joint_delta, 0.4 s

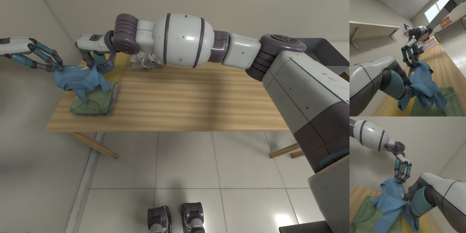R joints 101 19 -82 101 50 -36 29, 701 280 1011, 20 39 -90, 40 80 44, 1, tips 20 43 154, 34 63 155, 7 66 156. L joints 61 63 -22 84 124 -77 -68, 705 437 1009, 13 -42 -90, -28 85 -44, 0, tips 20 -46 154, 29 -66 156, 6 -66 156. Torso joints 444. Base. Head -6 60. Camera 200 -7 1382, 50 -5 -86, -11 -99 0

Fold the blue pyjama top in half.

R495461503464487499500499t504531487i495481491m500488494 L517494502450496464475500t505468487i499524490m501512494 B500500500
